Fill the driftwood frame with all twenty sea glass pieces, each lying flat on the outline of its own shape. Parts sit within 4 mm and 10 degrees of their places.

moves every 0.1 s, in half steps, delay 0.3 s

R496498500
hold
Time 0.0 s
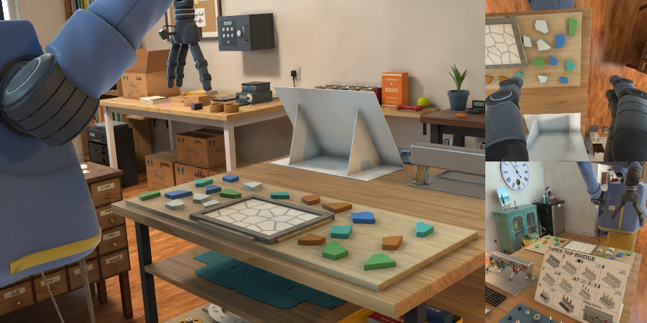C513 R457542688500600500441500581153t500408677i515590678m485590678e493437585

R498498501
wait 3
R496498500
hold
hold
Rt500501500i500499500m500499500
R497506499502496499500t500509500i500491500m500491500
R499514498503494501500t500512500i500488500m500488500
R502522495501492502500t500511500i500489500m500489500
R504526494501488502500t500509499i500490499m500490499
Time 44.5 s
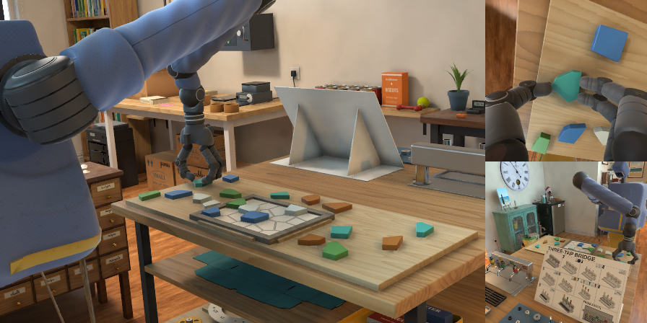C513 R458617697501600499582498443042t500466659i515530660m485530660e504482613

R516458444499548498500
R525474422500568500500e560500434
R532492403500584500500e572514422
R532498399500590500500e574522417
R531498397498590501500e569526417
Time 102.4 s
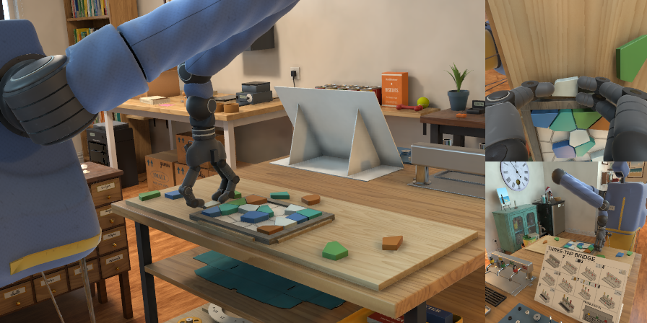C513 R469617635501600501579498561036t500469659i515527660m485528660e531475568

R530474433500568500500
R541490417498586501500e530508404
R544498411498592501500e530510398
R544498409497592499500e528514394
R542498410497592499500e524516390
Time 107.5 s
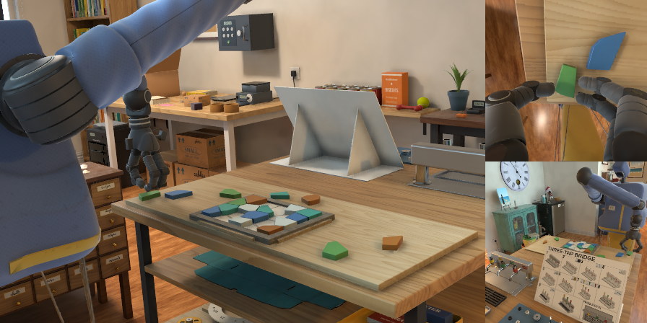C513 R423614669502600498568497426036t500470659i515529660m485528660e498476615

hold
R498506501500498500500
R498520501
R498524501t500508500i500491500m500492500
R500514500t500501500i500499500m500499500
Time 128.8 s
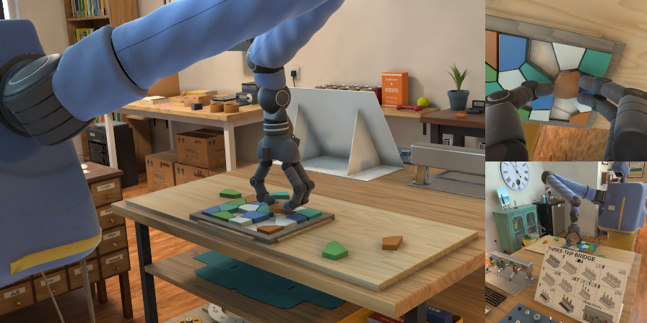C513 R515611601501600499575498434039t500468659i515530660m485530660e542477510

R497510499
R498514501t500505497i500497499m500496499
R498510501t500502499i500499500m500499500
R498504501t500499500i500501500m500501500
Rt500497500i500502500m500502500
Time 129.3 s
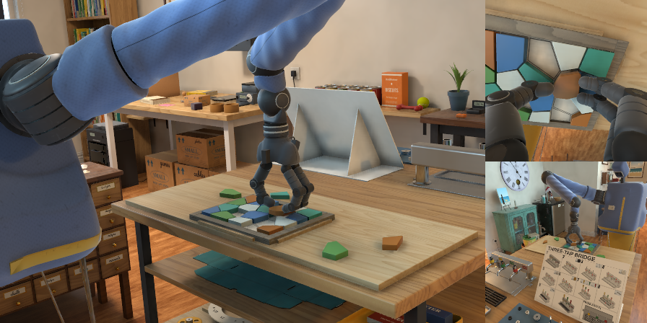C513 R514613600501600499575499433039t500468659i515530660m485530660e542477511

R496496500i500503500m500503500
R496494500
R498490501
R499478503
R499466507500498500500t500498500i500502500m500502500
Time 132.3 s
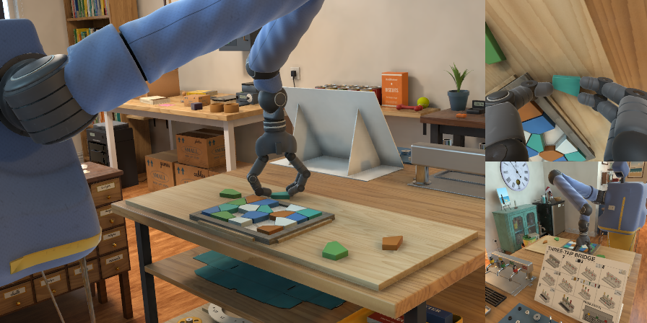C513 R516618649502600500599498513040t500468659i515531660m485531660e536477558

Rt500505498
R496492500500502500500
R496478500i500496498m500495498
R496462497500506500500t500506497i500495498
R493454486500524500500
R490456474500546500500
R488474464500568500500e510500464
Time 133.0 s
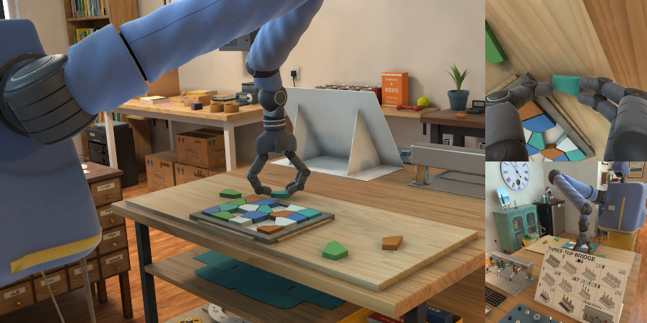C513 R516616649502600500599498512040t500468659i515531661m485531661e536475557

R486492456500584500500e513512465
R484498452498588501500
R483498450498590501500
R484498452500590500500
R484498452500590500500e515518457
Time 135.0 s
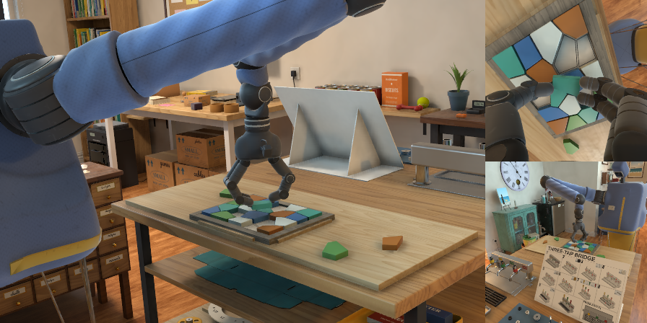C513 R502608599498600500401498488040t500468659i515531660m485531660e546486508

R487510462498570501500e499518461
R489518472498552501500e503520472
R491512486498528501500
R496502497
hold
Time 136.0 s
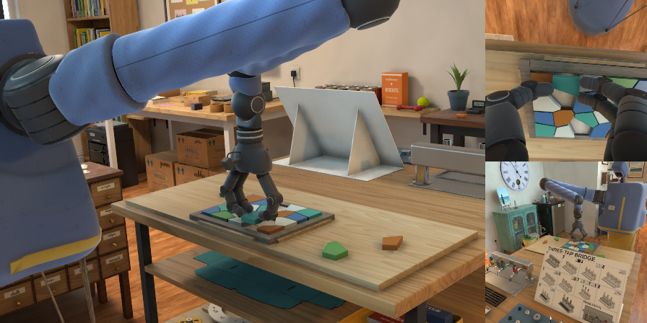C513 R498611585498600501431498572040t500468659i515531660m485531660e545491494

R496510502t500502499i500499499m500499499
R498504501t500499500i500501500m500501500
Rt500497500i500502500m500502500
R496496500i500503500m500503500
R496494500t500497500
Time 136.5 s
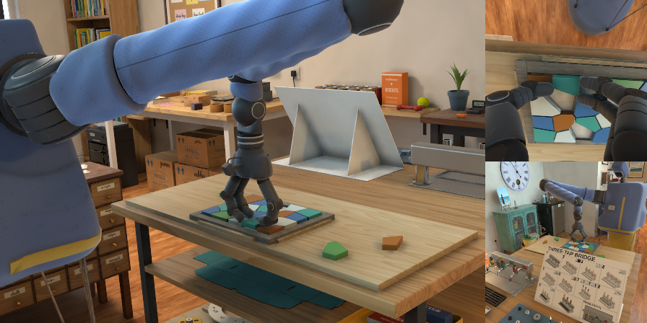C513 R498615585498600501432498573040t500468659i515531660m485531660e546493495

R498490501
R500478500
R504466494502498499500t500499501i500502501m500502501
R519472475502492499500t500499501
R541488455500486500500e482510420
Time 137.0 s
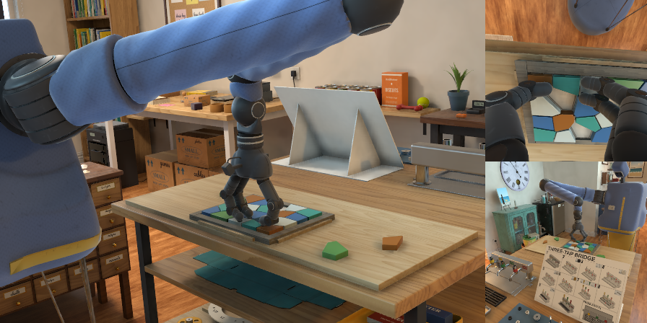C513 R498614585498600501432498573046t500465659i515534660m485534660e546493495

R566496434498478501500e476520392
R583496417499472498500e466532370
R588498410499468498500e461538368
R588498410499468498500e457542379
R588498410497470499500e456542392
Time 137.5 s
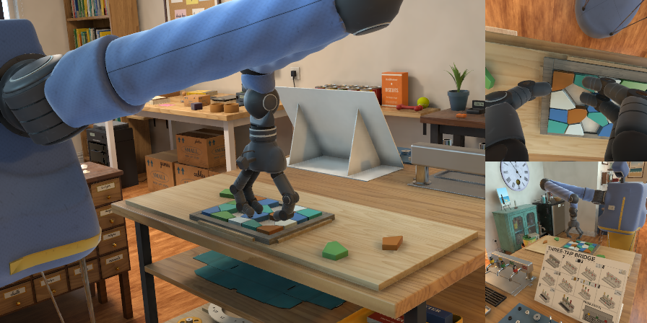C513 R508609575498600502424497565049t500464660i515535661m485535661e542493477

R586504414496470497500e459542407
R569516430498476496500e467538434
R547526449498482496500e478530457
R523520474
hold
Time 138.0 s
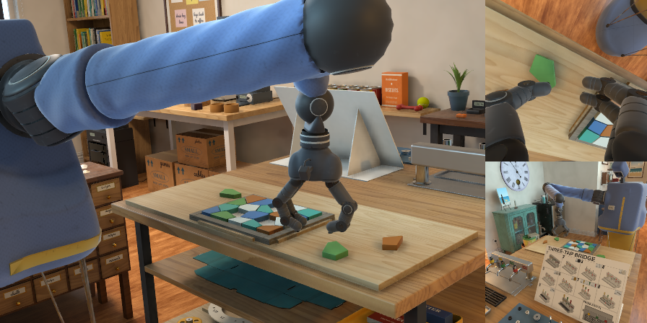C513 R533610551497600502408497540049t500464660i515535661m485535661e530505445

hold
hold
R498496501
hold
hold
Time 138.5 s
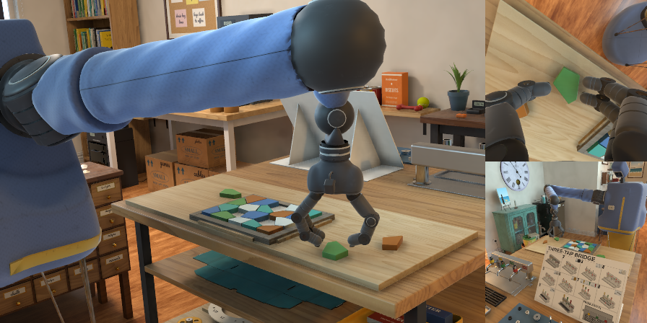C513 R539614544498600501405498532049t500464660i515535661m485535661e527508439

hold
hold
R499510503
R499522503t500504499i500496499m500496499
R498516501t500505499i500490499m500490499
R497506499
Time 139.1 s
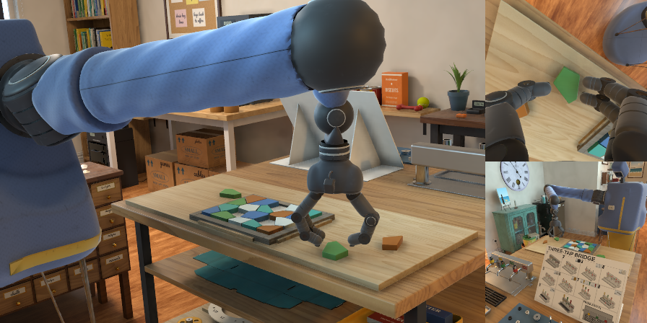C513 R539614544499600501405498532049t500464660i515535661m485535661e527508439

Rt500505499i500495499m500495499
Rt500504499i500499499m500499499
Rt500507497i500497498m500497498
Rt500509496i500494497m500494497
hold
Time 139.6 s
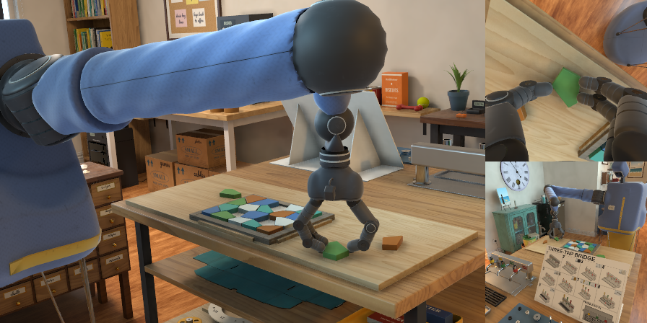C513 R540618544499600501405498532042t500467659i515531661m485531661e528509440

R496496500
R496494500
R496490502
R497476504500498500500
R496462506500494500500
R490454522500476500500
R484458541498452501500e518464538
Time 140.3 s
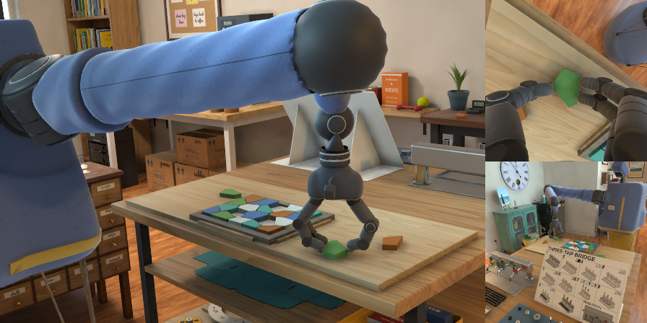C513 R540617544498600501405498532042t500467659i515531661m485531661e528509440

R476474562498428501500e530460563
R470488578500410500500e535466574
R470496582500404500500e536470582
R467498581500402500500e533472586
R467496581503402501500e527474587
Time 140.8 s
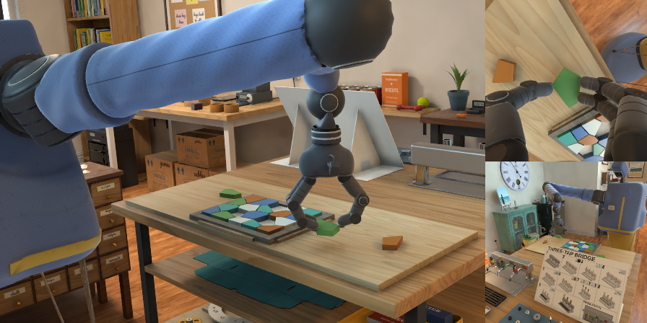C513 R536608555498600500401498488042t500467659i515531661m485531661e532502449

R467496581503402501500e525476586
R467496581500402500500e524476588
R467496580500402500500e519480588
R467496581503404501500e513482584
R467496581503404501500e510482583
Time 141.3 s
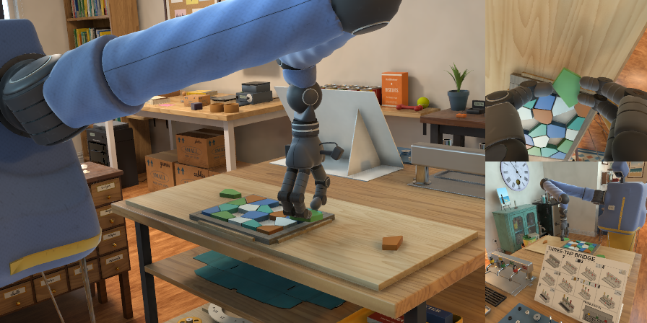C513 R528608577499600498453498412042t500467659i515531661m485531661e541492475

R467496581503402501500e506482588
R467496581502402499500
R467498580502402499500
R469500576500406500500e500490580
R474508563501424502500e498494567
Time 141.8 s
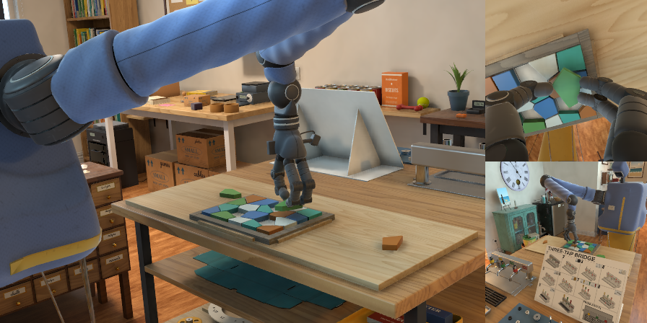C513 R520608600501600498544498410042t500467659i515531661m485531661e545485503

R481516544503446501500
R490512522502472499500
hold
hold
hold
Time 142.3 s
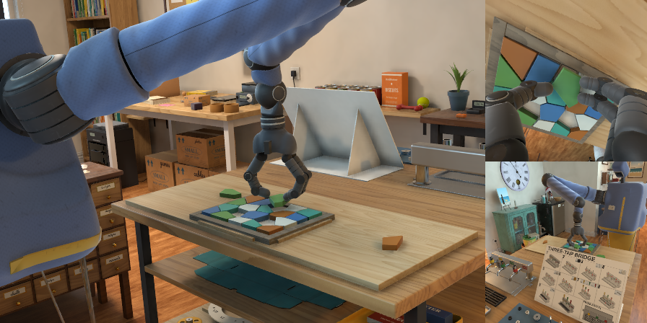C513 R513611617502600499592498461042t500467659i515531661m485531661e544482524

hold
hold
hold
R496498500
hold
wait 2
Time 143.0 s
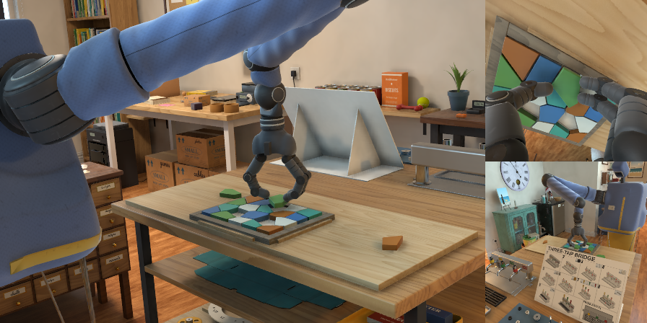C513 R513611617502600499592498462042t500467659i515531661m485531661e544482525

R497500499500498500500
R496506497
R496510497
R497514499t500507497i500495498m500495498
R498510501t500502499i500498499m500498499
R496504502t500499500i500501500m500501500
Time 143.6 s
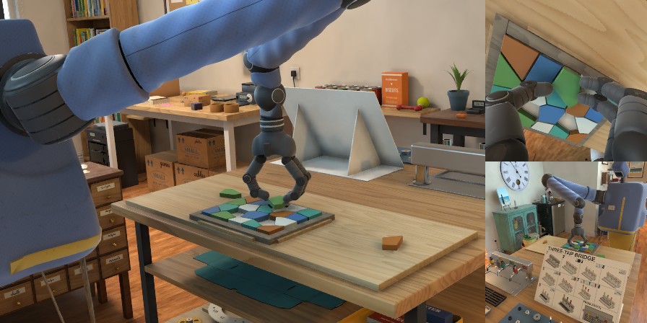C513 R513612617502600499593498462042t500467659i515531661m485531661e545483525

Rt500498500i500502500m500502500
R497496499t500497500i500503500m500503500
R497494499i500503500m500503500
R498490501t500499500
R497478504
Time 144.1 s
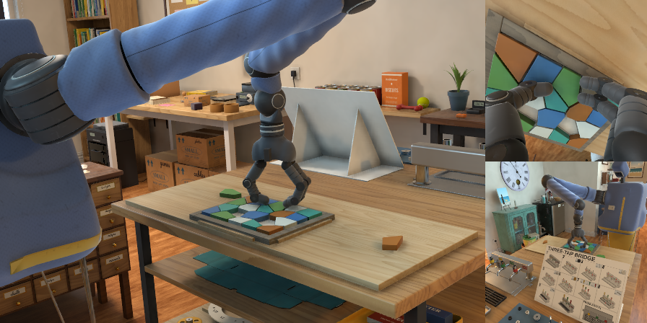C513 R513615617502600499593498462043t500466659i515531661m485531661e545485526

R493466508500496500500
R477472526500486500500
R462486551500474500500i500500499m500500499e490486558
R443496577500460500500e483488592
R428498596500450500500e477492612
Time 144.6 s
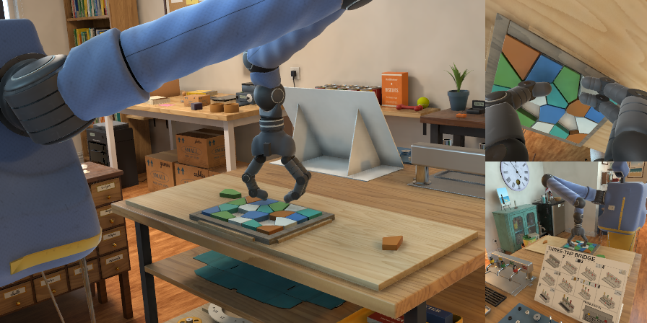C513 R513610617502600500593498464048t500464659i515534661m485534661e545482525

R423498600500446500500e471494617
R423498600500446500500e467494613
R423498600502446499500e463498610
R425502595502448499500e461502605
R439516577503458501500e467512586
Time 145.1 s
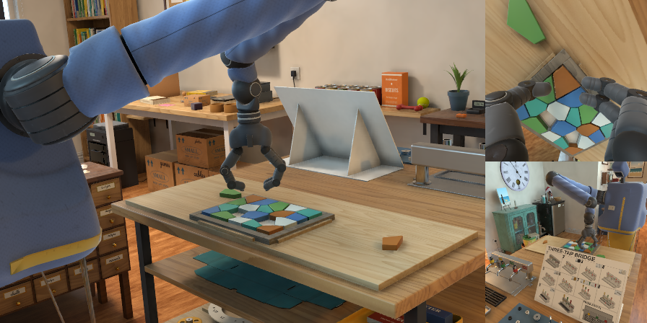C513 R497609639502600499600498502048t500464659i515534660m485534660e538478552

R457528555501470502500
R478520528
R493506508502496499500
hold
hold
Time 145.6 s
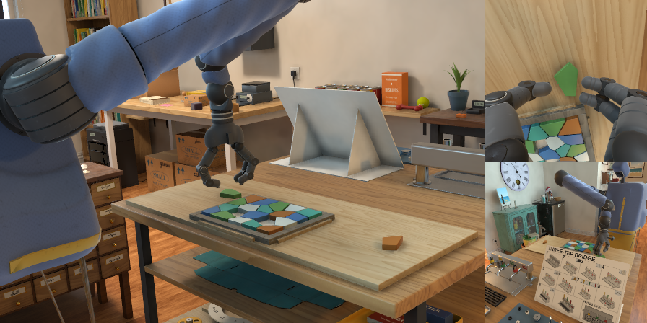C513 R480613662502600500590499544048t500464659i515534660m485534660e528479579

R498512501
R498524501t500503499i500496500m500496500
R498520501t500511499i500490500m500490500
R497508499t500501500i500499500m500499500
Rt500503500i500498500m500498500
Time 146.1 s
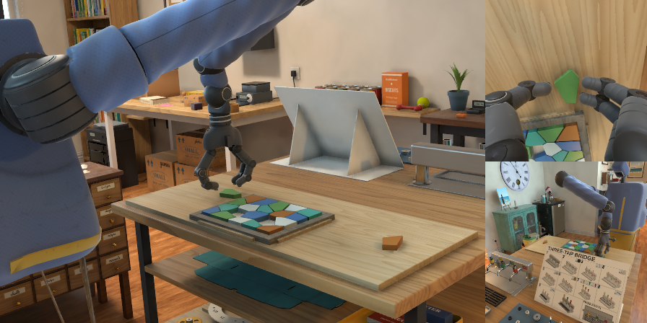C513 R479615663502600501589498546048t500464659i515534660m485534660e528480581

Rt500502499
Rt500503498i500497499m500497499
hold
Rt500503499i500496499m500496499
R498496501t500504499
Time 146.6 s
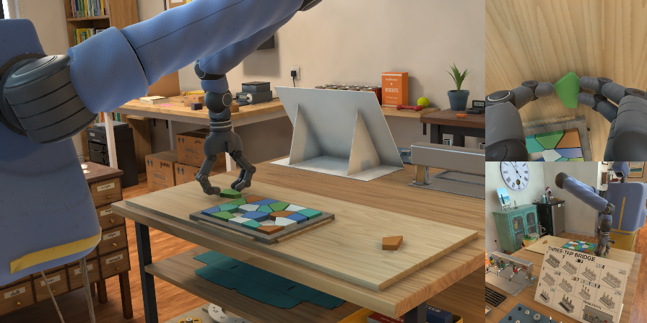C513 R480618663502600501589498546039t500469658i515530660m485530660e528482581

R498494501
R497492499t500506498i500496499m500496499
R496478497
R499462494500502500500t500507497i500494498m500494498
R505454473500506500500
R514456449500512500500
R526472424500518500500
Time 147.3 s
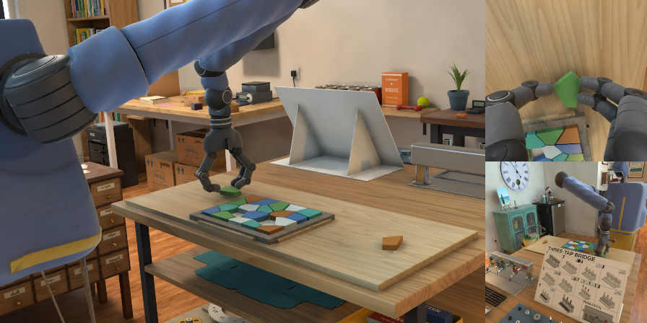C513 R480615662502600501589498546039t500469659i515530660m485530660e528481580

R532492403500522500500e536496406
R536498397498524501500e535500400
R534496398498524501500e534504398
R534498398498524501500e531506395
R534498398498524501500e526508391
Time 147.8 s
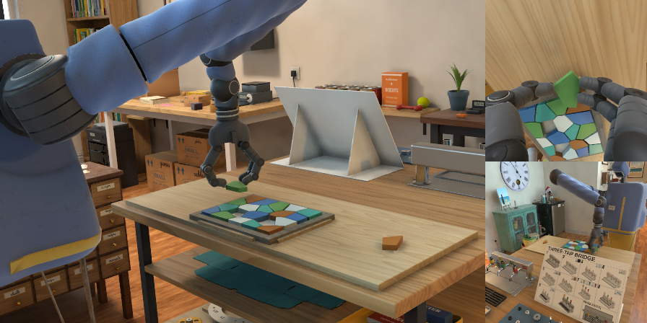C513 R486608643502600501595498531039t500469659i515530660m485530660e534476562

R533498396497524499500e521510389
R535496395497526499500e517510384
R536498397497524499500e511510382
R534500402498522501500e507516382
R526508419498520501500
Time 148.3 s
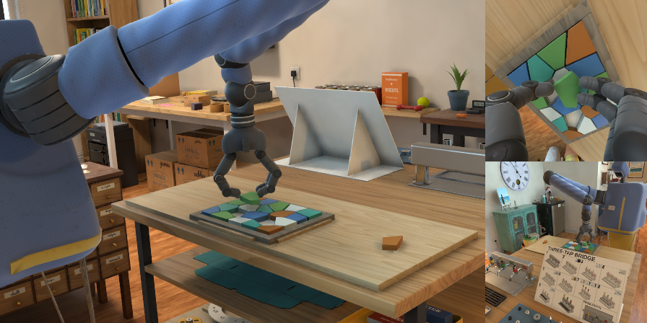C513 R496608614502600501600498508039t500469659i515530660m485530660e542477531

R518516443497514499500
R507514472497506499500
R499504494
R498496501499500498500
hold
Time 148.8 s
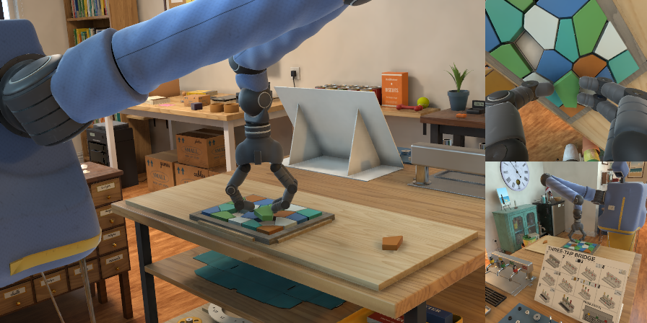C513 R504611592501600500600499490039t500469659i515530660m485530660e544481504

hold
R496502500
R496506502
R496510502
R498514501500498500500t500505498i500495498m500495498
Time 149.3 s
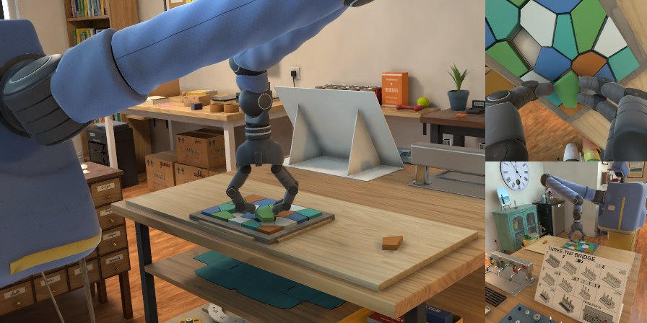C513 R504611592502600500599498490039t500469659i515530660m485530660e544482503

R498510501t500502499i500498499m500498499
R498504501t500499500i500501500m500501500
Rt500498500i500502500m500502500
R496496500t500497500i500503500m500503500
R496494500
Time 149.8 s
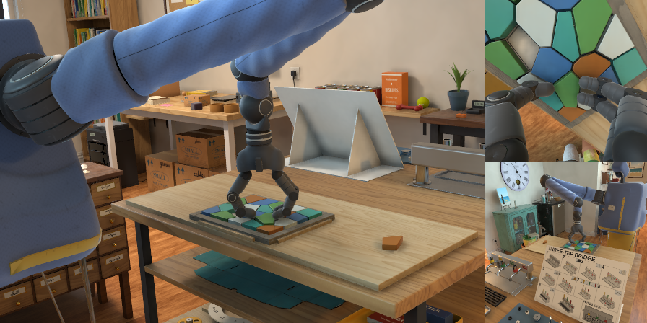C513 R504614592501600500600499491039t500469659i515530660m485530660e545484504

R497490499
R500478500
R504466498500502500500t500502500m500499500e491480480
R522474485500504500500t500504499i500498499m500498499
R545486473499508498500t500503500i500497500m500497500
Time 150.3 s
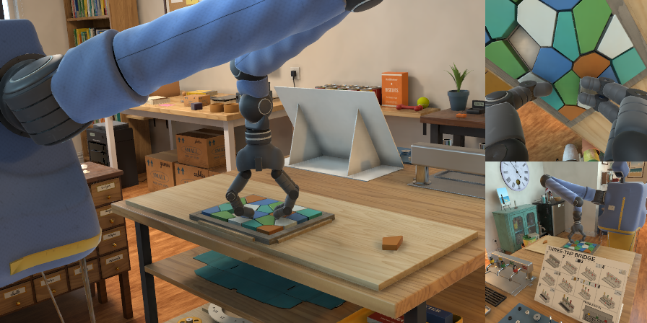C513 R504613592501600500600499491045t500466659i515533660m485533660e545484504

R571496458500512500500t500503499i500498499m500498499
R589498450500514500500t500504498i500497499m500497499e489522410
R593498443499514498500t500499500i500499500m500499500e485520412
R594496445499514498500e484524419
R594496447499516498500e485528425
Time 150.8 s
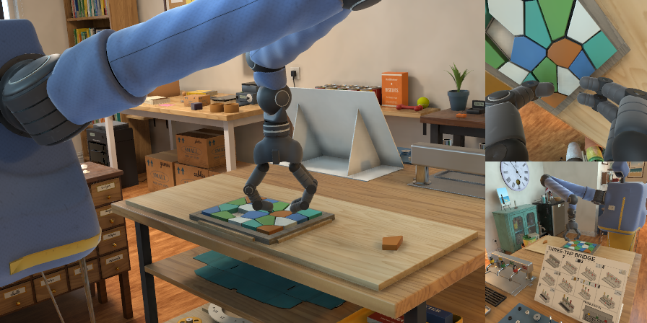C513 R517609585501600500599499484039t500470658i515531660m485530660e542484491

R595496444499516498500e484524437
R595498444499514498500e485522443
R595498444498514496500e487522453
R594498445498516496500e489520461
R591500449499514498500e490516469
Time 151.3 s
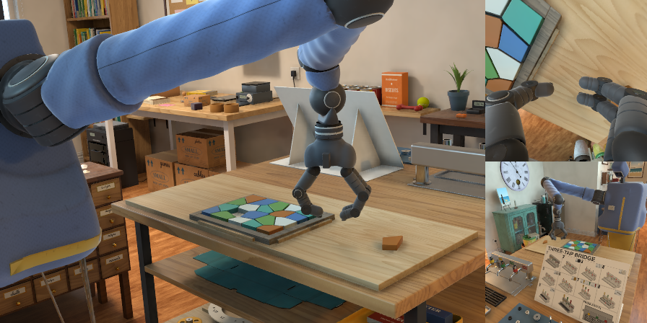C513 R544609569500600501595500470039t500468658i515530660m485530660e538489469

R573514457499512498500e496522478
R550526470498508496500e502522490
R526520485498504496500
hold
hold
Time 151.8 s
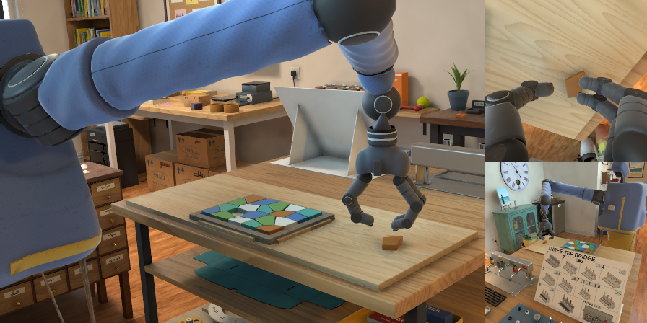C513 R568612555500600500591500458039t500468658i515530660m485530660e535495458

hold
R498510501
R498522501500502500500t500504500i500496500m500496500
R496518502t500508500i500493500m500493500
R496506502t500502500i500499500m500499500
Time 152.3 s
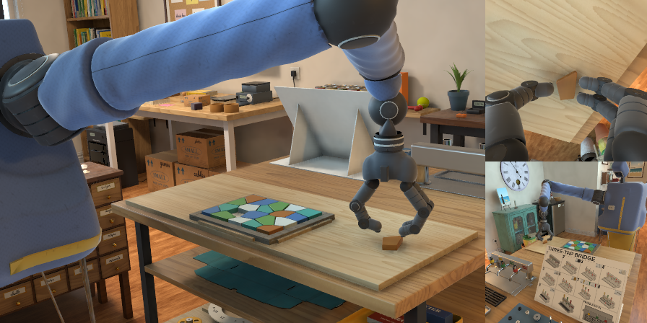C513 R570614554501600500590499457039t500468658i515530660m485530660e535496458

Rt500501500i500498500m500498500
Rt500499499
Rt500502499i500496499m500496499
Rt500505497i500495498m500494498
R497496499i500495498
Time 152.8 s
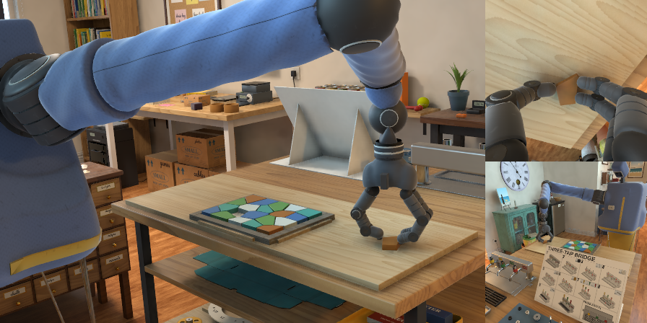C513 R570618555501600500590499456032t500472658i515526660m485526660e536497458

Rt500507497i500494498m500494498
R498494501
R496490502
R496476502
R491460504500506500500
R471454518500522500500
R450456534499538498500e502478519
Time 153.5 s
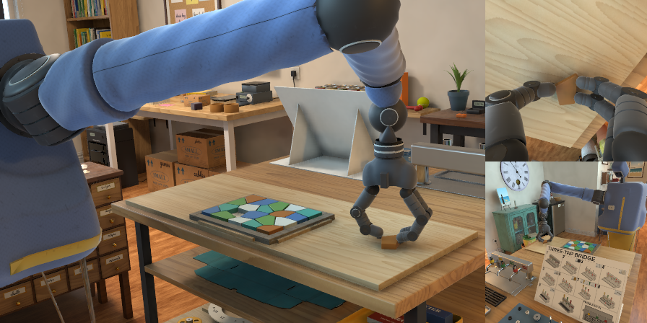C513 R570617554501600500590499456031t500472658i515525660m485525660e536497458

R433474545498552501500e509480533
R421490552498560501500e515492537
R417498554500562500500e516496539
R416498552501564502500e515494542
R416496552501564502500e516494548
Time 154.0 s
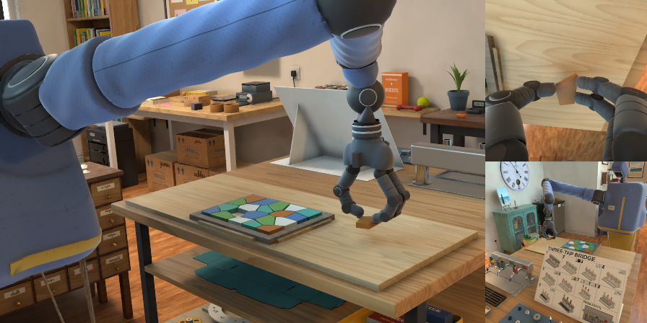C513 R558608562501600499571498429031t500472658i515525660m485525660e536492461

R414496553501564502500e516494548
R415496555501564502500e516496552
R416498552501564502500e515496557
R417498554500566500500e516496563
R415498555500566500500e515494566
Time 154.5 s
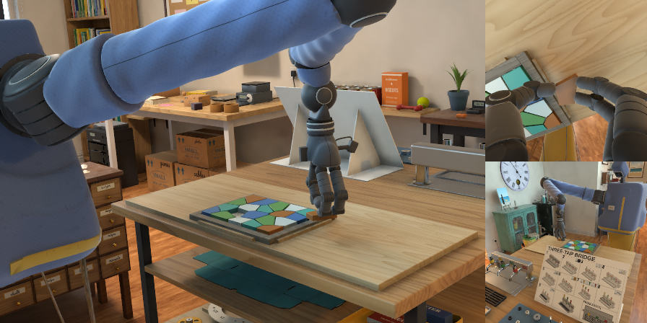C513 R535608577501600498516498401031t500472658i515525660m485525660e540489475

R415498555501564502500e513494565
R416496552503564501500e510496568
R416496552501564502500e509498571
R414496553501564502500e507498576
R419498553501562502500e503500578
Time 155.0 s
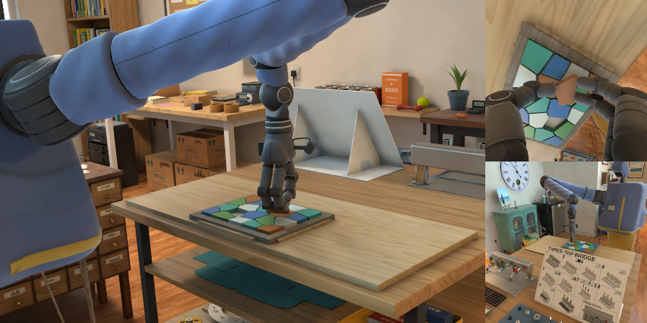C513 R513608592500600498455498411031t500472658i515525660m485525660e544486496

R431508546501554502500e504508571
R445518534501542502500e506518555
R469512519501524502500e504514527
hold
hold
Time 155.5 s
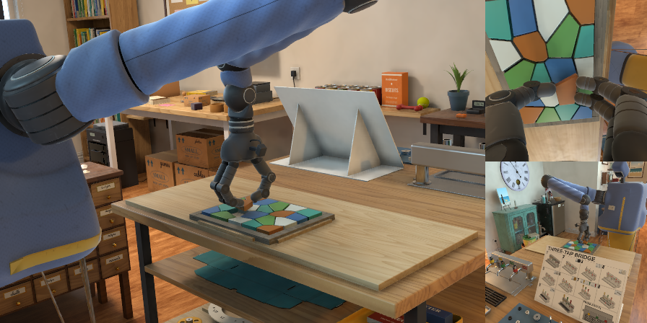C513 R492609605499600499414498449031t500472658i515525660m485525660e545485520

hold
R498502501
R496506502
R497510499
R497514499t500505498i500496499m500496499
